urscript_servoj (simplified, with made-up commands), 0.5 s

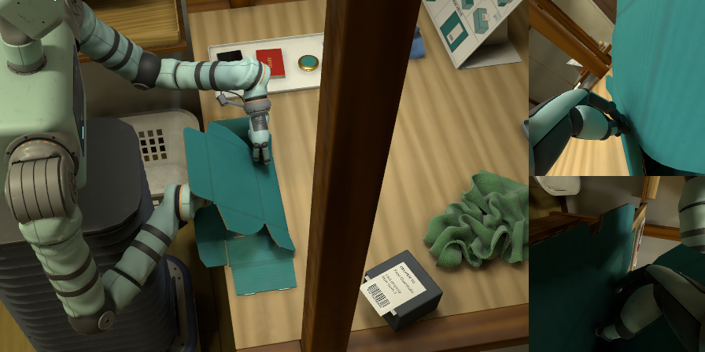R joints 5 20 -42 116 18 -47 -38, 387 -19 815, 77 -1 -64, 7 100 6, 49, tips 12 9 105, 18 70 105, 3 70 105. L joints 31 16 -20 91 93 -94 -26, 450 35 848, 2 -20 -98, -6 98 -20, 0, tips 11 -47 101, 18 -34 99, 2 -45 106. Torso joints 275. Base. Camera 309 -953 2082, 9 60 -79, 99 -17 -1
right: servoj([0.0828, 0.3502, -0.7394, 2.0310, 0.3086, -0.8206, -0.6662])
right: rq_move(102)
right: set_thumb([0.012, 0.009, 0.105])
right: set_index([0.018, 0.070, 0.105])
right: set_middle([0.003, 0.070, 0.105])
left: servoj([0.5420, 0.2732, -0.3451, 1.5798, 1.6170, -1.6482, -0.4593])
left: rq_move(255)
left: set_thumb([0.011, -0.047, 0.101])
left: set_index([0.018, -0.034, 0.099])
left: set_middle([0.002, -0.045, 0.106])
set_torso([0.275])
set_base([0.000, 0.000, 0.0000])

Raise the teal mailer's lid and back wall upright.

right: servoj([0.0904, 0.3550, -0.7408, 2.0069, 0.3171, -0.8012, -0.6690])
right: rq_move(149)
right: set_thumb([0.023, 0.011, 0.105])
right: set_index([0.020, 0.067, 0.106])
right: set_middle([0.004, 0.071, 0.106])
left: servoj([0.6530, 0.2696, -0.2700, 1.3011, 1.8978, -1.6982, -0.5009])
left: set_thumb([0.006, -0.042, 0.103])
left: set_index([0.025, -0.038, 0.101])
left: set_middle([0.003, -0.045, 0.105])
set_base([0.000, 0.000, -0.0001])
